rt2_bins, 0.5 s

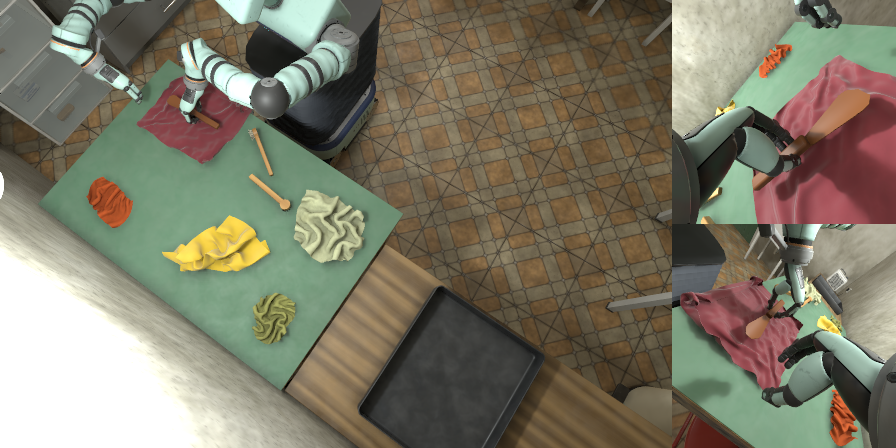R 581 -226 92, 0 0 -100, 0 100 0, 40, tips 12 13 104, 18 65 105, 3 66 105. L 514 -57 44, -3 0 -100, -99 -10 3, 13, tips 13 -25 104, 19 -50 106, 4 -51 105. Base. Camera 797 667 1245, -20 -15 -97, -57 82 -1

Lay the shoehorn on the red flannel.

0 128 128 128 128 128 128 126 128 128 128 128 128 128 128 128 128 127 126 116 128 128 127 255 128 128 128 128 128 128 128 128 128 128 128 128
